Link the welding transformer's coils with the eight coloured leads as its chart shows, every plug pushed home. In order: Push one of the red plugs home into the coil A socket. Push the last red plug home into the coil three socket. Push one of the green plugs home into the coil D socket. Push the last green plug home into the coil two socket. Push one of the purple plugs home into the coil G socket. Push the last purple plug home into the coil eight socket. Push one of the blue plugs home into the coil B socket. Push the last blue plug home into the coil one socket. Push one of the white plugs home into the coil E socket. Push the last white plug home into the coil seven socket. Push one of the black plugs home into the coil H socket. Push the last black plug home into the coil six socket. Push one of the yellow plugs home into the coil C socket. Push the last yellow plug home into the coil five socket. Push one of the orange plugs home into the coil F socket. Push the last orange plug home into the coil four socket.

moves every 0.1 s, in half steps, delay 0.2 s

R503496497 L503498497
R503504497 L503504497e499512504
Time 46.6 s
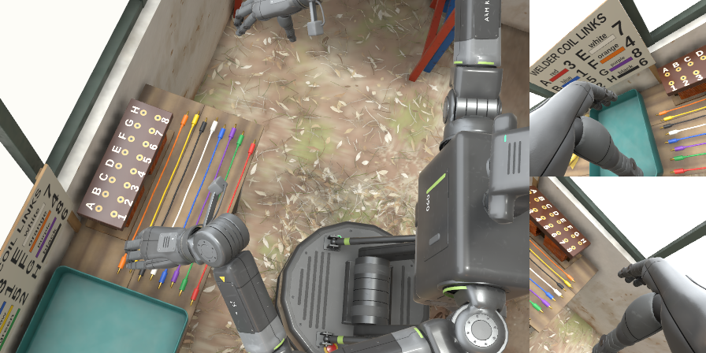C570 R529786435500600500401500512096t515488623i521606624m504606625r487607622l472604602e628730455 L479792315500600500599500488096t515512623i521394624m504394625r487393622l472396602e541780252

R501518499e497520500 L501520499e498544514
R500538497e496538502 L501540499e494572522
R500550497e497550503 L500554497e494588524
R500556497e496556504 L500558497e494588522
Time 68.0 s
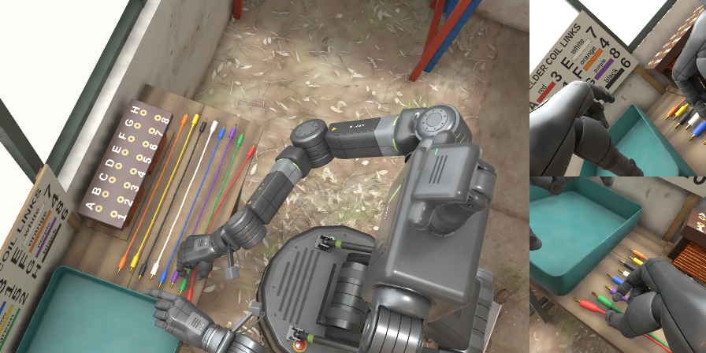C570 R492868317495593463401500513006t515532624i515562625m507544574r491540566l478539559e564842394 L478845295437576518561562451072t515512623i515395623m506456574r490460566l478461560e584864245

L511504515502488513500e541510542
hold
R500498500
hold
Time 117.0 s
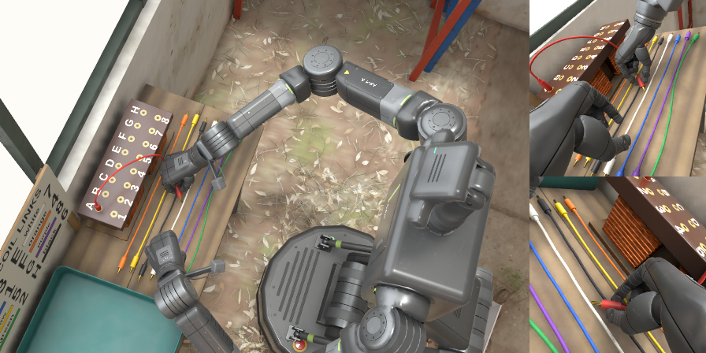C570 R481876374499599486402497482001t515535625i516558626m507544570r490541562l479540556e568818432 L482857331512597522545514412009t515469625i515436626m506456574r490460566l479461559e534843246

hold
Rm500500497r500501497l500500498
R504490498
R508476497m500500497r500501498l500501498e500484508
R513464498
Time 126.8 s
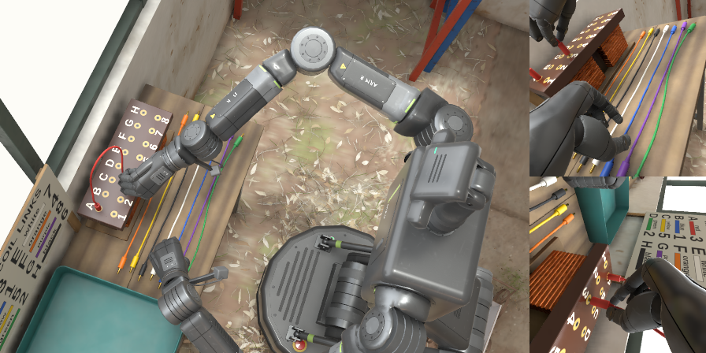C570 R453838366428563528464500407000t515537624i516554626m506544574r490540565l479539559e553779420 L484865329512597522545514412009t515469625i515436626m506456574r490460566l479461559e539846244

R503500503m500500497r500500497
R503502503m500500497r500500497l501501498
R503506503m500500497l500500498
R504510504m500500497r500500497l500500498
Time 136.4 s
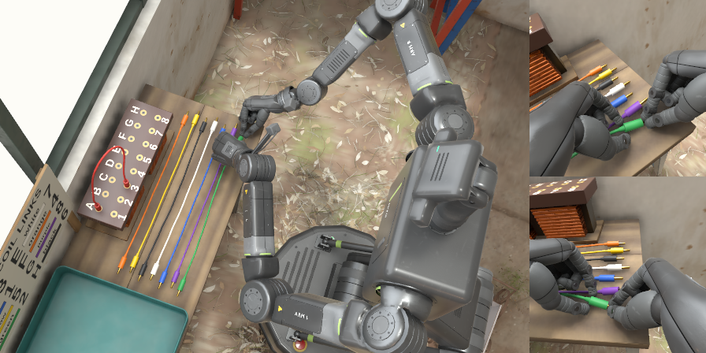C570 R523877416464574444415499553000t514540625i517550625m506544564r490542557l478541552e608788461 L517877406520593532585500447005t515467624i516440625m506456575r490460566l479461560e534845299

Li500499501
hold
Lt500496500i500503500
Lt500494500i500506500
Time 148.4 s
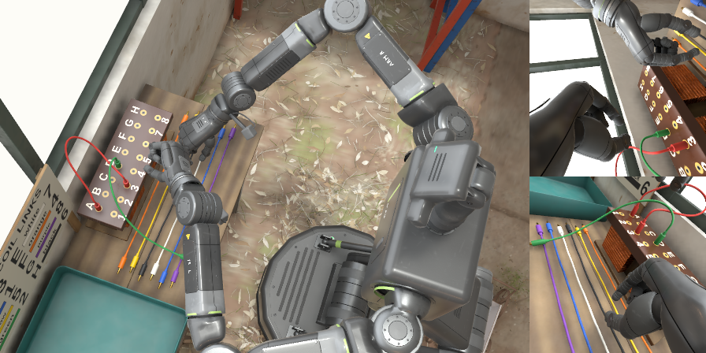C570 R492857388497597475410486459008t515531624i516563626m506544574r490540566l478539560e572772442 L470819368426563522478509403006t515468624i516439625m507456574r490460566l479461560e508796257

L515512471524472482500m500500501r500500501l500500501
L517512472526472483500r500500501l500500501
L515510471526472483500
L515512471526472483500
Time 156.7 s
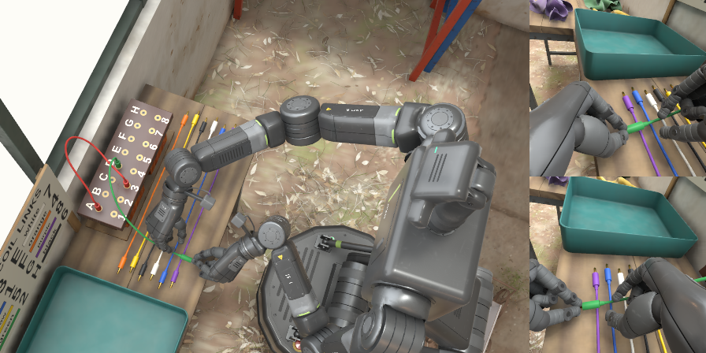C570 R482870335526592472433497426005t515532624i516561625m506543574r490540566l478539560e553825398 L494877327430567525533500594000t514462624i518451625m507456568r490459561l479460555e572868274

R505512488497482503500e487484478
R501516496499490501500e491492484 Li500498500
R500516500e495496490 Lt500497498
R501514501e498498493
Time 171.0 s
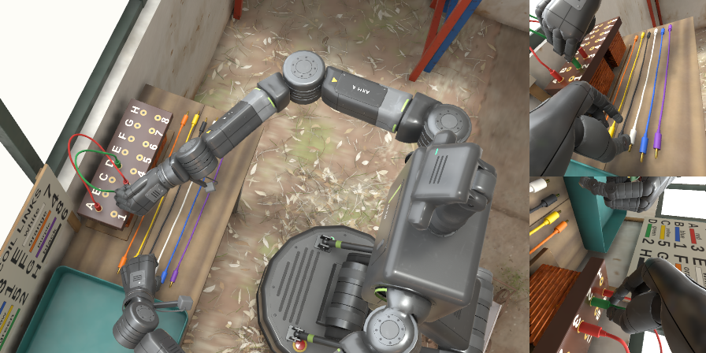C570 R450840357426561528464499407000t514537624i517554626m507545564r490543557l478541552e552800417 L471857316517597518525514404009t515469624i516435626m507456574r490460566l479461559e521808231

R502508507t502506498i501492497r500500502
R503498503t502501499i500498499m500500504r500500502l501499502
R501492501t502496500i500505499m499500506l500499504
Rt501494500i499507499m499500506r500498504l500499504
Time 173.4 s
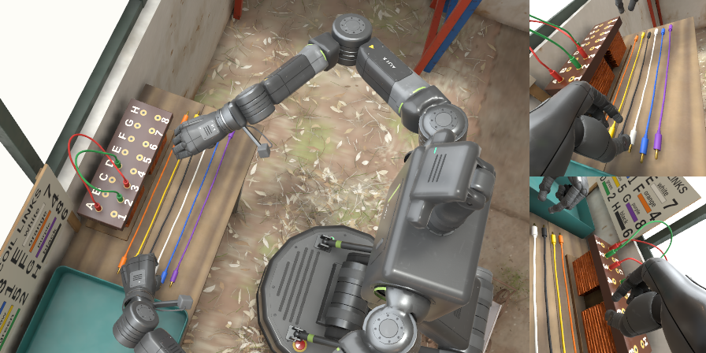C570 R487839387461592501421467449005t515532624i516561626m506544575r490540566l479539560e587809450 L472857318517597519527514405008t515469624i516436625m507456574r490460566l479461559e521808231

R540522557469522486500t500505500i501493500 L549498601501466493500t501495499i501505499m500500497r500500497l500500497e479490529
R540522557469522486500t500505500i501493499 L554498605501466493500t501494498i501506498r500500497l501500497
R540526557469522483500t500504500i500495499 L552498603501466493500m500500497r500500497l501499497
R540526557469522483500t500505500 L554500605501464493500t500505502i499494502m500500503r500500503l500500503
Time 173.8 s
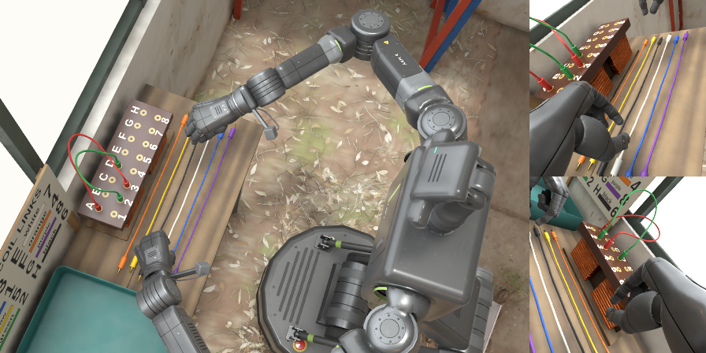C570 R495843397469594487411466469000t515537624i517555626m506544575r490540566l479539560e599810455 L480857336518596522546512412001t515464623i516441624m507456572r490460564l478461557e517807236

R540530557469522486500t500503499i500496499m500500499 L551502605501464493500t500503501i499495501r500500503l500500503
R540532557469522486500t500508497i501491497m500500497r500501498l500500498 L552502603502464491500t500498500i500501500m499500500r500499500l500500501
R540532557469522486500t500505498i501494498r500500497l500500497 L552502603502464491500t499502501i499498501m500500501r500500501l500500501
R540530554469522486500i501495498m500500497r500500497e550484510 L551502602501464493500
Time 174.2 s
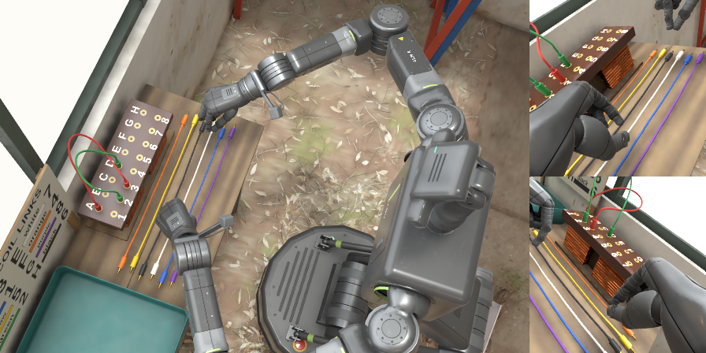C570 R503849408476593471405471489000t515540625i516552626m506544574r490540566l479539559e611809458 L490858357517595526565509425003t516465623i516439625m507456573r490460565l479461559e513811250

R541532556468522485500m500500497r500500497l500501498 L551504605501464493500m500500502
R541534556468522485500m500500497r500501498l500501498 L552504603501464493500t500502500
R541534556469522486500t501504499 L552504603501464493500e512530624
R541532553471520485500r500501499 L552504601501464493500e520522625
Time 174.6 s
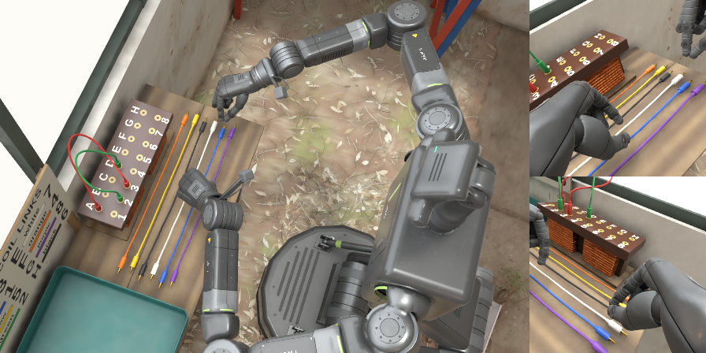C570 R511856419479587455402481509000t515540624i517551625m506544570r490540562l478540556e620807460 L500859378516594531581506442006t515467625i515437626m506456574r490460566l478461559e512819272

R538536547471520485500 L548510597501468493500e528520622
R535546539472520486500t500504498i501496499 L545520588501472493500e536522613
R522550520480516490500 L534530570501480496500e536520586
R507548495488508495500 L524540545
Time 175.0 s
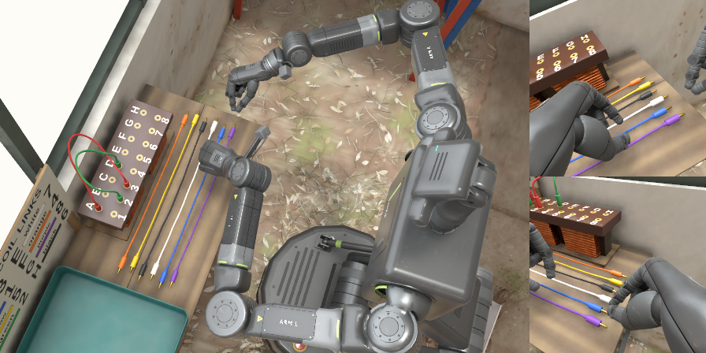C570 R519863429480578441403495526000t515540625i517551625m506544569r490541561l478540555e627806460 L509861398513593534593501462007t515468624i515437626m506456574r490460566l478461560e517824295

R499538480 L511536521500496500500
R498518485 L505520507
hold
hold
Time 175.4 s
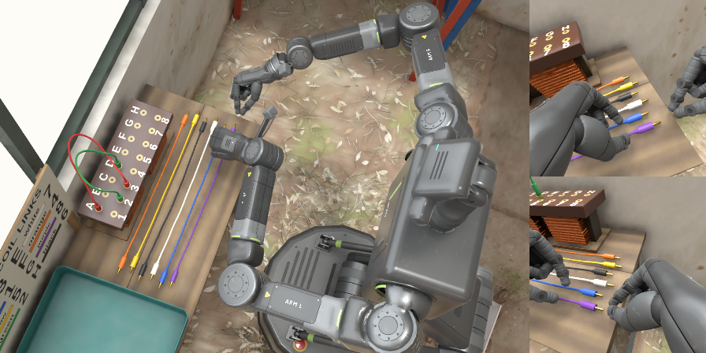C570 R520872429479574436405500531000t515540624i517551626m506544569r490541561l478540555e626810459 L513868407512593535595499469007t515468624i515437626m506456574r490460566l478461560e521827302

hold
R500498497
hold
L498498496
hold
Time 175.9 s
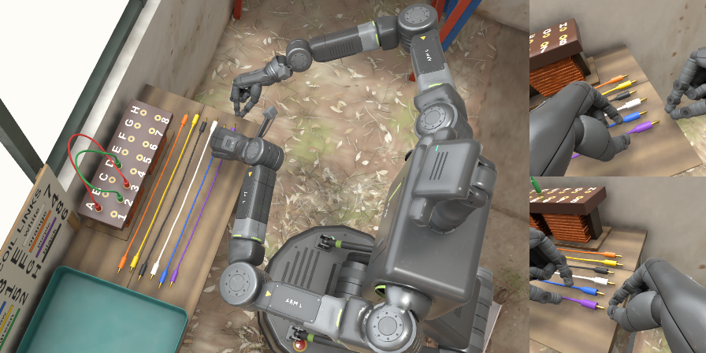C570 R520872429479574436405500531000t515540624i517551626m506544569r490541561l478540555e626810459 L513868407512593535595500469007t515468624i515437626m506456574r490460566l478461560e521827303

hold
Rt500503499 L501496496
Ri500497499
hold
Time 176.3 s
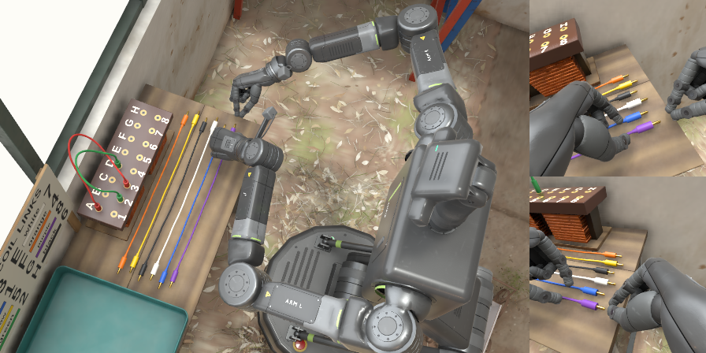C570 R520872429479574436405500531000t515540624i517551626m506544569r490541561l478540555e626810459 L513868407512593535595500469007t515468624i515437626m506456574r490460566l478461560e521827302

R500498494 L501500501
R496506480500504500500i501497499 L504510514501504501500
R488514465500508500500 L506522527501506501500e506492527
R490518467 L504526525500506500500e503486527
R493516478 L502522515500504500500e500486518
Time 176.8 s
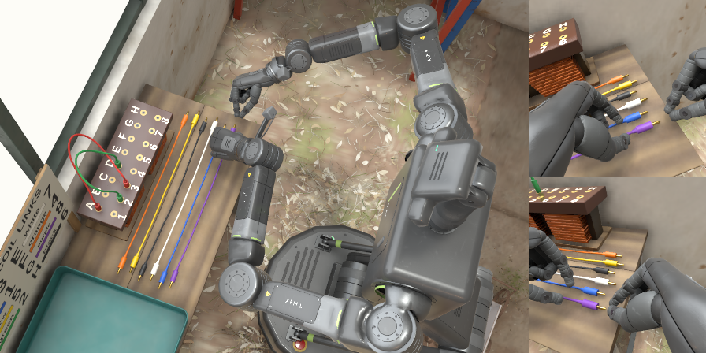C570 R519873427478574436405500532000t515539624i517551625m506544569r490541561l478540555e625810459 L513870408512593536595500467007t515468624i515437626m506456574r490460566l478461560e522827304

R498516490 L502520504e503498508
R500514494 L501516499
R501508496 L500510497
Rt501508497i501493497m500500499r500500499
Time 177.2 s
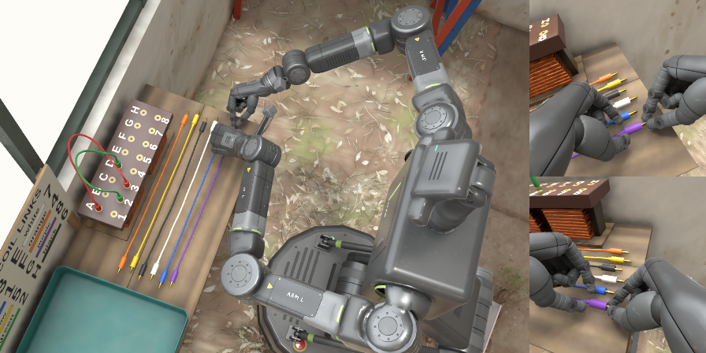C570 R518877423477574437406500534000t515539624i518551625m506544569r490541561l478540555e623812458 L514875411513593535594500465007t515468624i515437626m506456574r490460566l478461560e522826306

Rt501507498m500500498r500501498l501500499
Rt501508498m500500497l501501498
Rt500507498i500493498r500501498 Lt500495500i501505500
Rl500500499
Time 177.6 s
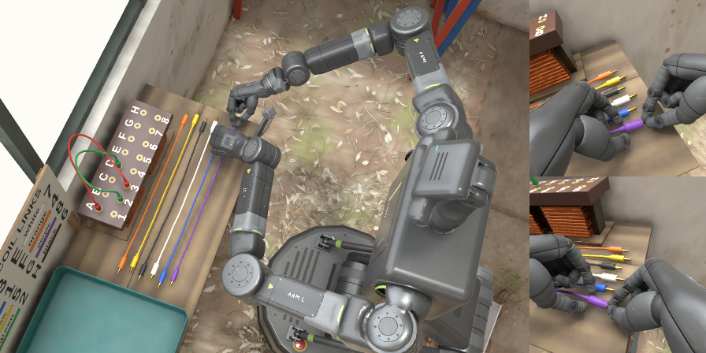C570 R518877423477574437406500534000t515540624i518551625m506544567r490542560l479540554e623812458 L514876411513593535594500465007t515468624i515437626m506456574r490460566l478461560e522826306

Rt500507498 Li501505500
Ri501492497m500500501r500500501l500499501 Lt500496500i500505500
R503502497t501508498 Lt500496500i500502500
Lt500499500i500504499
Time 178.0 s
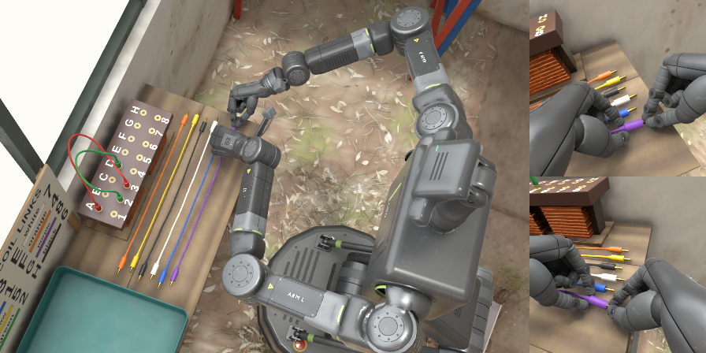C570 R518877423477574437406500534000t515540624i517550625m506544566r490542558l478540553e623812458 L513876411513593535594500465000t515463624i516441627m506456574r490460566l478461560e522826306

Lt501495498i502508497m500500498r500500498l501500499
Lt501493497i502510496m500500497r500500497l501500497
Lt501491497i502511496m500500497
Lm500500497r500500497l501500497
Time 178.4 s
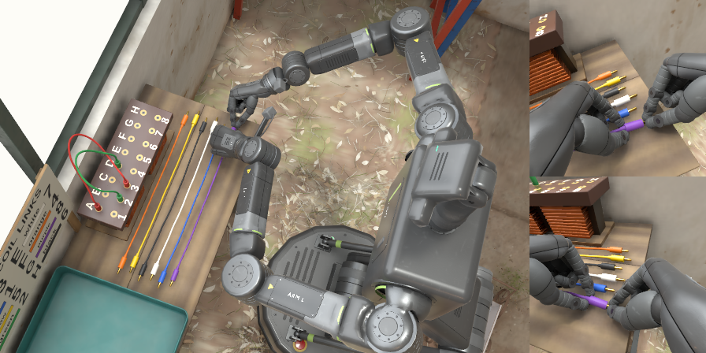C570 R518877423477574437406500534000t515541624i517550625m506544566r490542559l478540554e623812458 L513876411513593535594500465000t515463624i516444626m506456573r490460565l479461559e522826306

Li501511497m500500497r500500497
Lt500495498i501507498m500500497l500500498
Lm500500497r500499497l500500498
R503498497i501494498m500500501r500499500 Lt500494499m500500497l500499498
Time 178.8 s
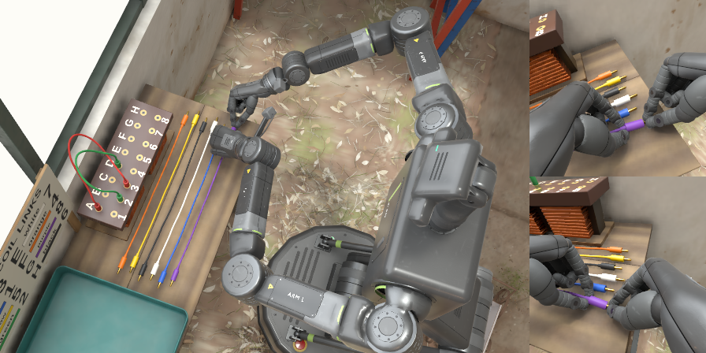C570 R518877423477574437406500534000t516541624i517549625m506544566r490542559l478540554e623812458 L513876411513593535594500465000t515463624i516445626m506456569r490460561l479461555e522826306

R506484503t500503498i500498499m500500502r500499501l501500501 Ll500499499
R508466512t500496499i499506500m500500505r500499504l501499503 L503494497
R511450523t500491500i498512500m500500506r500499505l501498503 L508480497497506506500
R513446530m500500505r500499505l500498503 L511464494495512512500
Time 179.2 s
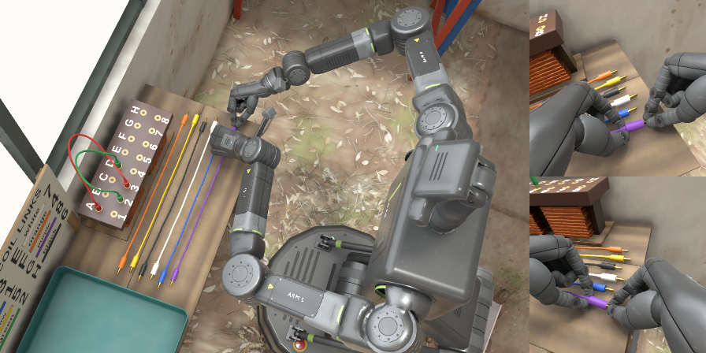C570 R518876424477574437406500534000t515540624i517551625m506544568r490541560l479540555e624811459 L514876411513593535594500465000t515463625i516445626m506456566r491459559l479460553e522826306

R514454529t500494501r500500502l500500502 L514450494491518519500
R510464522501500501500m500500501r500500502 L514442494490520523500
R499476510506492503500l500501501 L508440497489524525500e481452510
R487484499510484504500i500501500 L503444497487526526500e481448510
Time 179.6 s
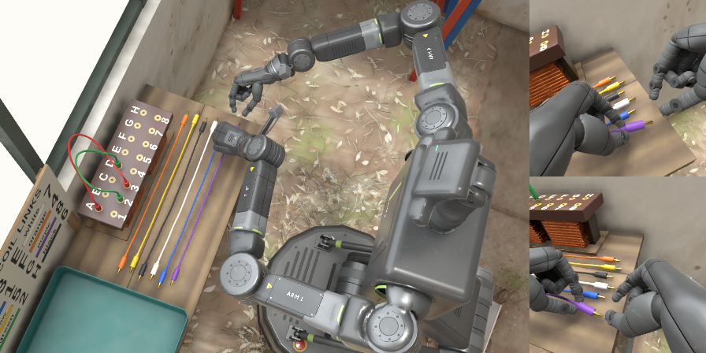C570 R521867430477574437406500534006t515531624i515562625m506544574r490540565l479538558e628806460 L515869411508595530590507457000t515463625i516445626m506456566r491459559l479460553e520821306

R477486490513476506500l500500501 L496446496487526526500e482446508
R472486486516470506500 L496446496486528528500
R469484486519466509500 L496446496486528528500
R469484486520464507500 L497446497486528528500
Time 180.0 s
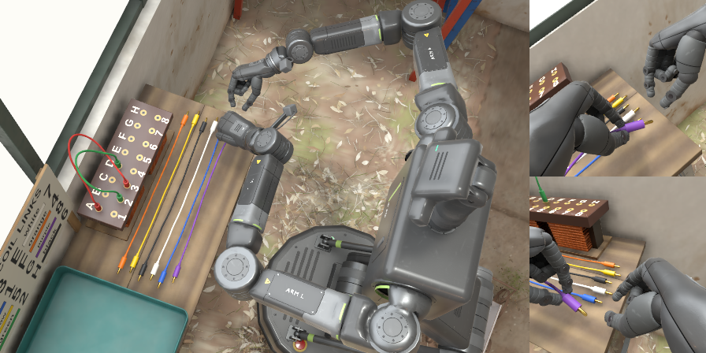C570 R517864430483579441402494520007t515531625i515562625m506544574r490540566l479539560e624808459 L515857410493598521577519439000t515463625i516445626m506456566r491459559l479460553e516811307

R469484486520464507500 L497446497487526526500
R471486487520466507500e452508494 L497446497487526526500
R471486487519466509500 L496448496487528526500
R472484486519466509500 L494450495486528528500
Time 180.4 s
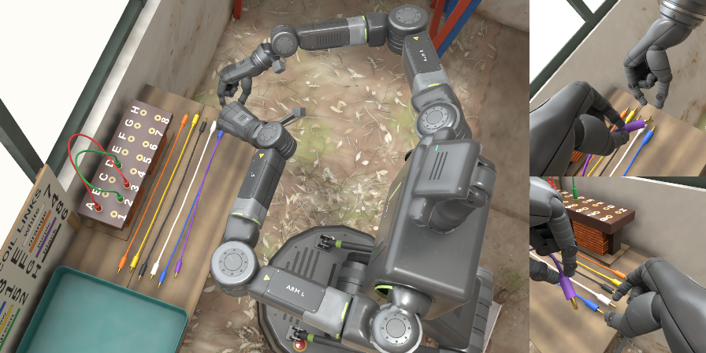C570 R512862428491585447401489498007t515531625i515562625m506544574r490540566l479539560e615812458 L514848410480597515563524426000t515463625i516445626m506456566r491459559l479460553e514802308

R471484485519466509500 L490454493487526526500
R471484485520466507500 L485458492487526526500e493450493
R472486486520466507500 L478462491487526526500
R472486486519466509500 L474464490487528526500
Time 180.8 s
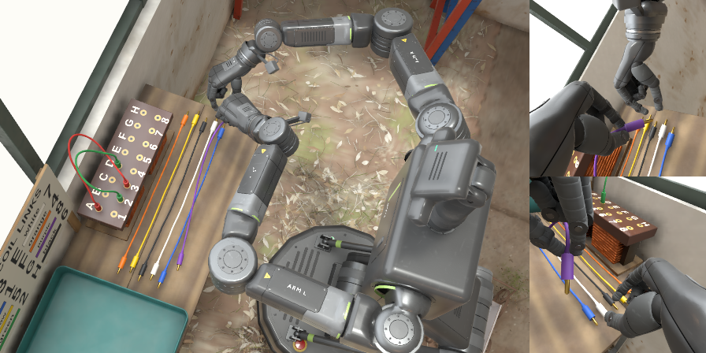C570 R506860426497590457405485473007t515531625i515562625m506544574r490540566l479539560e606813456 L511839409465593511543527414000t515463625i516445626m506456566r491459559l479460553e512792307

R474486487519468509500 L471468487486528528500
R477486487517470508500 L467472486487528529500
R481488488514476505500 L460476485489526528500
R484492491510482504500 L454482483487526526500
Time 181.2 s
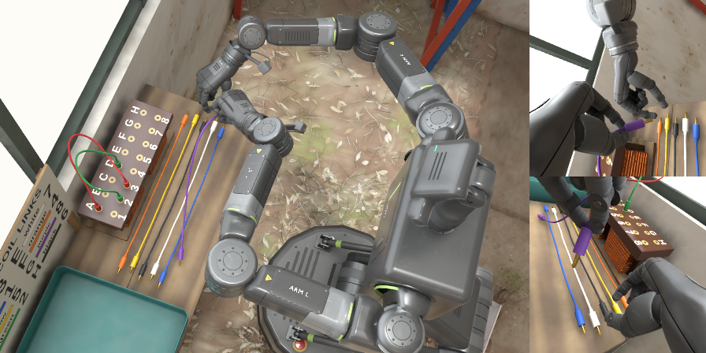C570 R501858425501595469414485451007t515531625i515562625m506544574r490540566l479539560e596813453 L505832407450586511521524405000t515463625i516445626m506456566r491459559l479460553e510785303

L447486482487526526500e494468476
L442492481487528526500
R501496499501500501500 L438494479487528526500
L436496478487528526500
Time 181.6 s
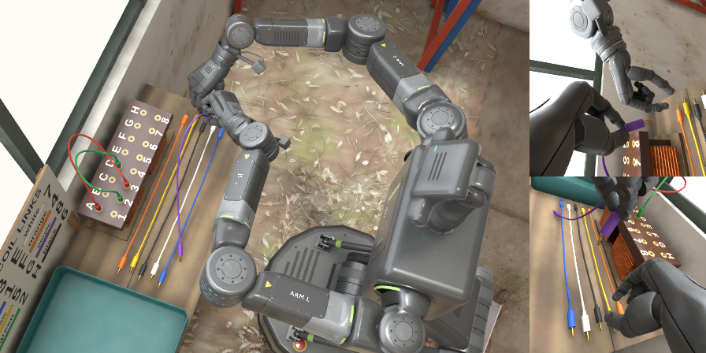C570 R498857424502597475421486441007t515531625i515562625m506544574r490540566l479539560e592813451 L495829404437576514499517402000t515463625i516445626m506456566r491459559l479460553e509779297

L432496480489526528500
L425496481489526528500
L422500492490520520500
L421502502492514515500e508478521
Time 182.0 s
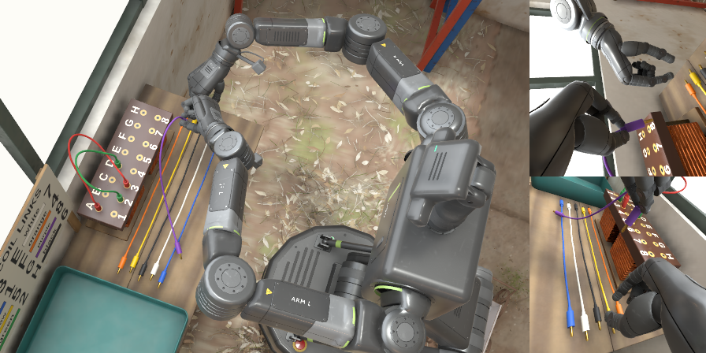C570 R498857424501597475421486441007t515531625i515562625m506544574r490540566l479539560e592813451 L481828401427565520479507402000t515463625i516445626m506456566r491459559l479460553e508775292

L427504513e513480536
L434506519e515490546
L443508519t501493498i501508498m500500501r499499500e514502547
L451514515t501494498i501506498e512512543
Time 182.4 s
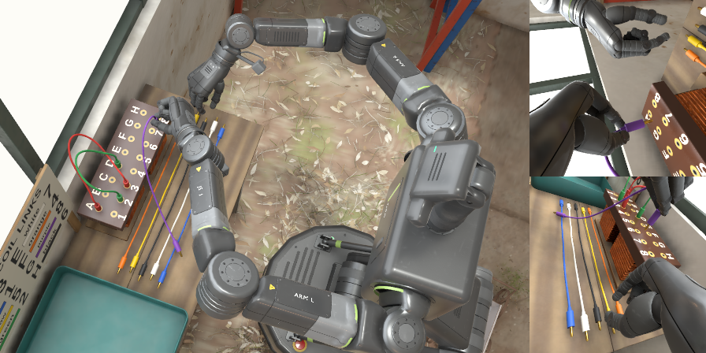C570 R498857424501597475421486441007t515531625i515562625m506544574r490540566l479539560e592812451 L466829402424560524470500405000t515463625i516445626m506456566r491459559l479460553e510772298

L469518507t500492498i501508498e506522524
L485520502t500493498i501507498e501526514
L497514500
R503496497
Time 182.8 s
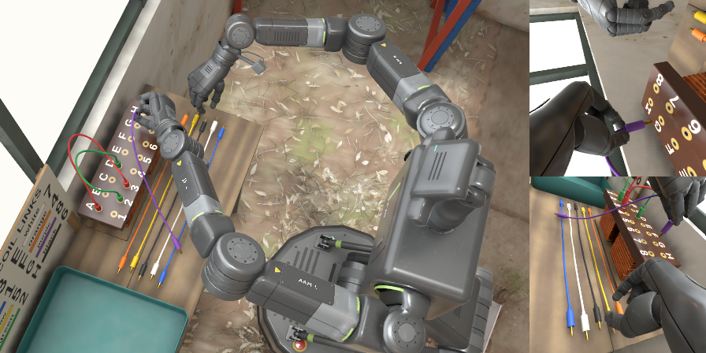C570 R498857424501597475421486441007t515531625i515562625m506544574r490540566l479539560e592813451 L457833406424560524470500404000t515463625i516446626m506456567r490459559l479460554e511775303

L503498497
hold
hold
hold
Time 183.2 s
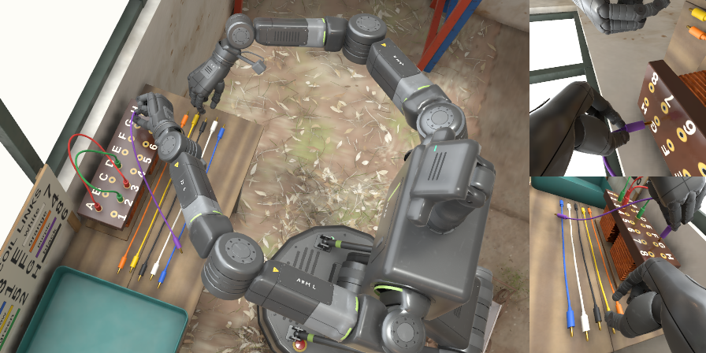C570 R498857424501597475421486441007t515531625i515562625m506544574r490540566l479539560e592812452 L457834406424560524470500404000t515463625i516446626m506456567r490459559l479460554e511776303

hold
R500498494 L504498496
hold
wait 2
L503504497503500500500
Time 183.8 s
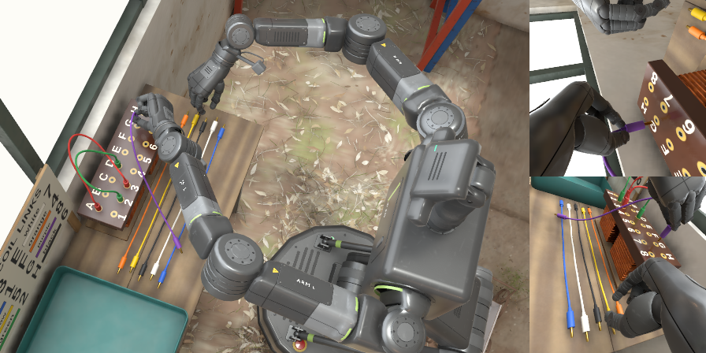C570 R498857423501597475421486441007t515531625i515562625m506544574r490540566l479539560e592813451 L457834405424560524470500404000t515463625i516446626m506456567r490459559l479460554e511776303

L503508497506500500500
L503510497
L501506496
L501506496
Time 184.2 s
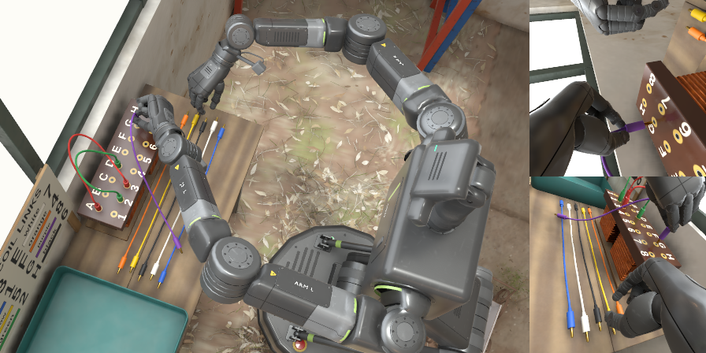C570 R498857423501597475421486441007t515531625i515562625m506544574r490540566l479539560e592813451 L457836406424560525470503405000t515463625i516446626m506456567r490459559l479460554e510780301

L501506496
L503504497
hold
hold
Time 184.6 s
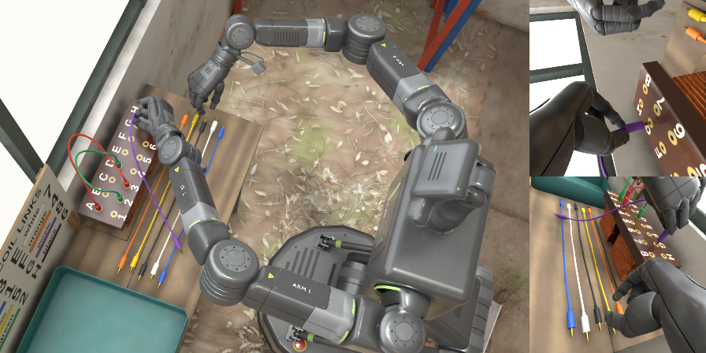C570 R498857423501597475421486441007t515531625i515562625m506544574r490540566l479539560e592813451 L457837406424559525470502405000t515463625i516446626m506456567r490459559l479460554e510781301

hold
L500504497499502499500t501489496i502511496m500500499
L498506496497502497500t501487496i502513496m500499498r500499499l500499499e505492512
L498510496496500499500t502485495i503515494m500499497r500499498l500499498e505496512
L498514496496500499500t502483494i503517493e503504511
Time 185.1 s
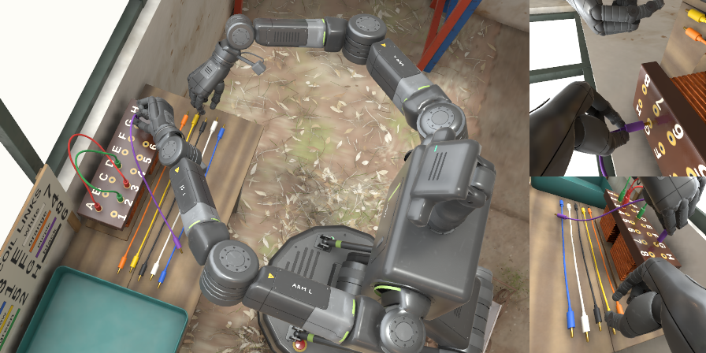C570 R498857423501597475421486441007t515531625i515562625m506544574r490540566l479539560e592813451 L457838406424560526470502405000t514463625i516446626m506456566r490458559l479459554e510780302

L500520492496500499500t503481493i504520492m500500498r500499498
L499518489t503479492i504521491l500500499
L502522489t503477491i505524490
L501524490i505524489
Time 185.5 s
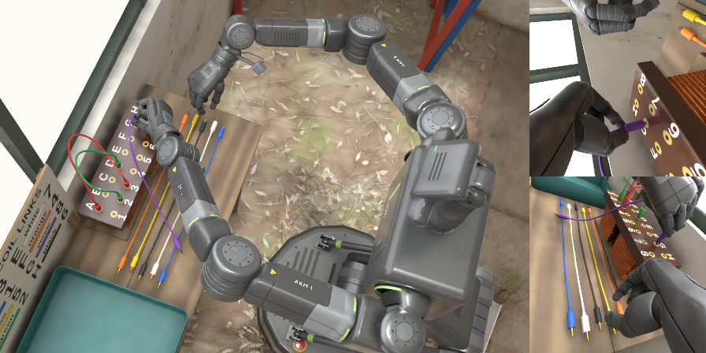C570 R498857423501597475421486441007t515531625i515562625m506544574r490540566l479539560e592813451 L456839405425561525470501405000t514462624i516446626m506455563r490457557l478459552e510781303

L500526492
L498526496
hold
hold
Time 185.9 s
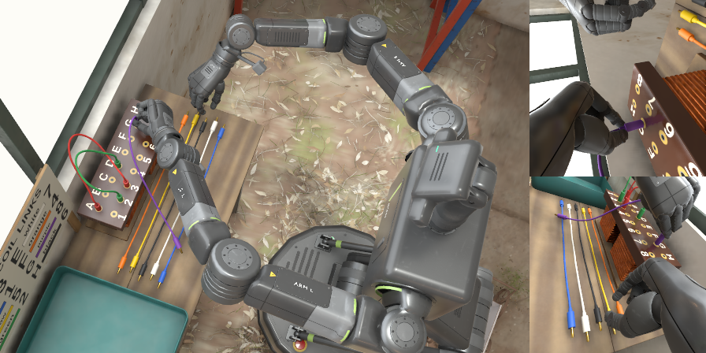C570 R498857423501597475421486441007t515531625i515562625m506544574r490540566l479539560e592813451 L456840405424561525469501405000t514461624i516445626m506455563r490457556l478459551e510782303

hold
L501506496t503481492i504522490m500500501
L503496497t502491496i502511495m500502503r500502504l501502502e501496501
L503494497t501503499i500498498m500500506r500504506l500501504
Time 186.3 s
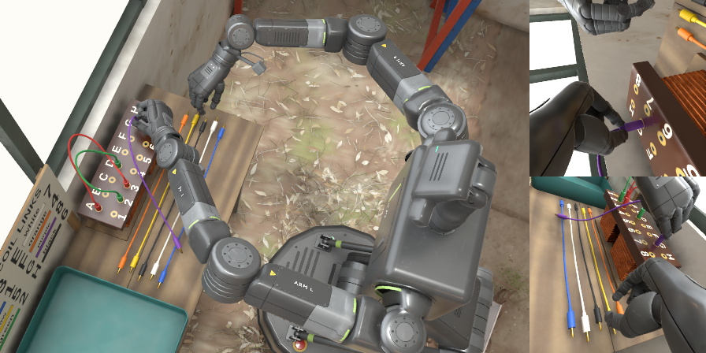C570 R498857423501597475421486441007t515531625i515562625m506544574r490540566l479539560e592813451 L456840405425561525470501405000t514461624i516445626m506455563r490457556l478459551e511782303

L507494495t501502500i500498499m500501506r500502505l501501505
L524480492t500507501i499493500r500500503l501501504
L546468485t500508501i499492500m500500502r500500502l500500502
L572458473t500505500i499494500m500500502r500500502l500500502
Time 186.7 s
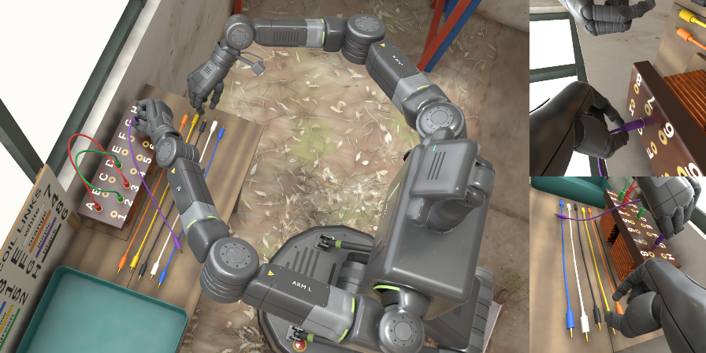C570 R498857423501597475421486441007t515531625i515562625m506544574r490540566l479539560e592813451 L458839405425562524470500405000t515464624i516442625m506456570r490460562l479460556e510782301

L591458464501498499500t500500499i500499500m500500502r500500502l500500502
L590466454509490492500t500498500i500502501m500500502r500500502l501501502
L575478449516482485500i500502500m500500502r500500502l500500501
L547492448522474482500m500500502l500500501e491544441
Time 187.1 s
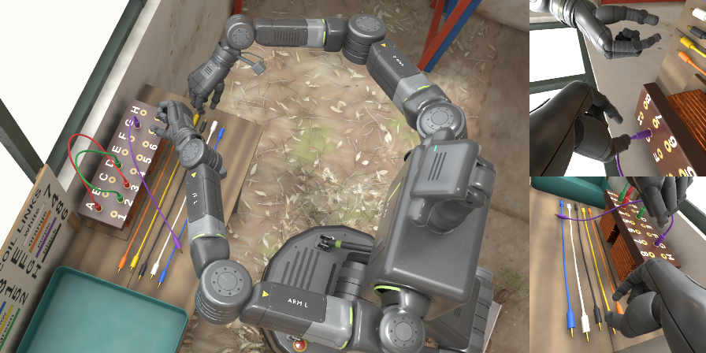C570 R498857423501597475421486441007t515531625i515562625m506544574r490540566l479539560e592813451 L473832399425562524472502404007t515468624i515437626m506456572r490460565l479461559e507782289

L524500452523472480500
L510508456524472479500
L507510456526472477500
L505510456524472479500
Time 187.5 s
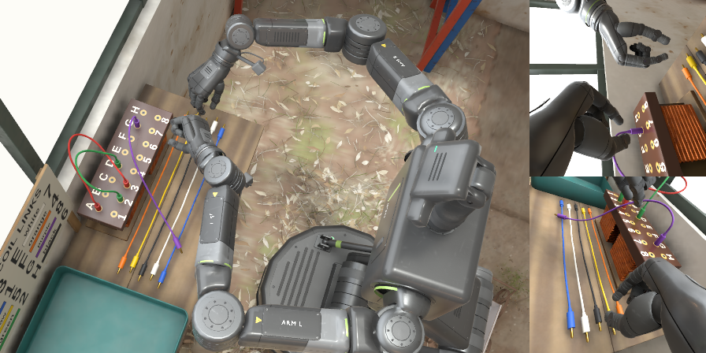C570 R498857423501597475421486441007t515531625i515562625m506544574r490540566l479539560e592813451 L480832390430568521491520403005t515468625i515438625m507457574r490460566l478461559e506792278

L506508454524472479500
L505508456524474479500
L505510456524472479500
L505510456523472480500
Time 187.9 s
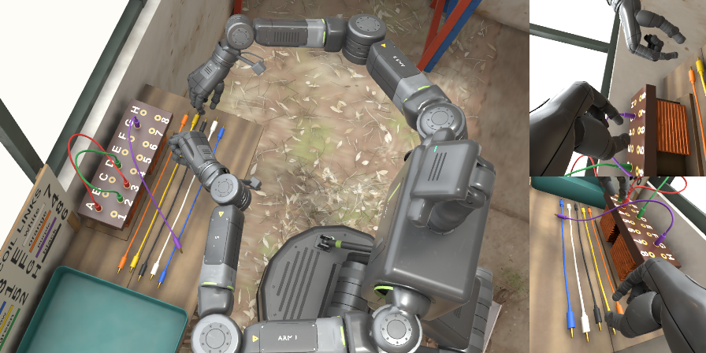C570 R498857423501597475421486441007t515531625i515562625m506544574r490540566l479539560e592813451 L481834381437575521513536408005t515468625i515438625m507457574r490460566l478461559e507803270

L506510454523472480500
L506510454524472479500
L505512456524472479500e517536467
L505514456524472479500e517534469
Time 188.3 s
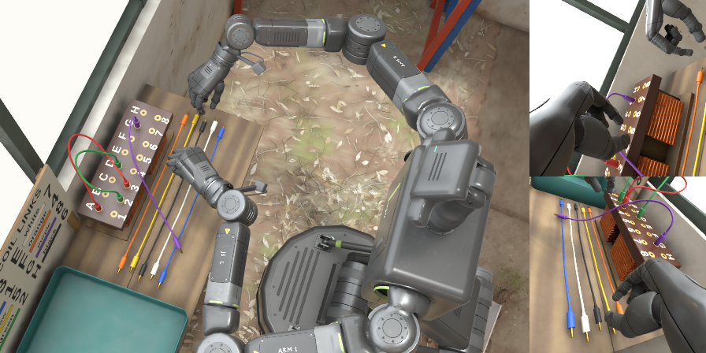C570 R498857423501597475421486441007t515531625i515562625m506544574r490540566l479539560e592813451 L482837373444580522536547419005t515468625i515438625m507457574r490460566l478461559e510812263

R500498492t500502500 L504516453524472479500t500497500i500502500e520534469
R495498466500502497500i500499500 L506516454524474479500t500495500i500504500
R491498435498504496500t500501500 L506516454524472479500t500495500
R488500403497506492500e475500489 L506518454524472479500t500495500i500504500
